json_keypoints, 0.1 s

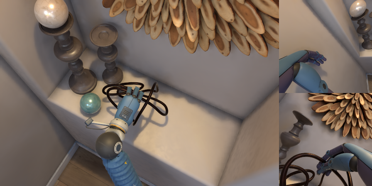R 689 -567 165, 67 -35 -66, 36 -62 70, 0, tips 15 34 145, 25 43 141, 6 41 141, -10 42 136. L 632 -18 515, 0 0 -100, -100 0 0, 116, tips 15 27 139, 23 -111 142, 6 -111 142, -11 -111 137. Camera 270 -491 1045, 42 -11 -90, -28 -96 -2
{"right": {"points": [608.5, -525.1, 243.8, 685.1, -560.5, 157.9, 692.3, -572.9, 171.8], "thumb": [15.0, 34.2, 144.6], "index": [24.8, 43.0, 141.5], "middle": [6.0, 41.3, 140.9], "ring": [-9.9, 41.8, 136.5]}, "left": {"points": [632.4, -17.5, 635.1, 564.2, -17.5, 515.2, 700.4, -17.5, 515.1], "thumb": [15.1, 26.8, 138.8], "index": [23.1, -110.9, 142.2], "middle": [6.0, -110.8, 142.1], "ring": [-10.5, -111.5, 137.5]}}

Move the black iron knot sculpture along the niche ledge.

{"right": {"points": [586.6, -508.8, 213.0, 671.6, -550.1, 138.3, 677.3, -561.4, 153.8], "thumb": [18.8, 63.4, 138.8], "index": [17.8, 28.0, 133.4], "middle": [5.3, 35.7, 137.1], "ring": [-10.1, 36.9, 134.5]}, "left": {"points": [632.9, -18.0, 634.9, 564.8, -18.0, 514.8, 701.0, -18.0, 514.9]}}
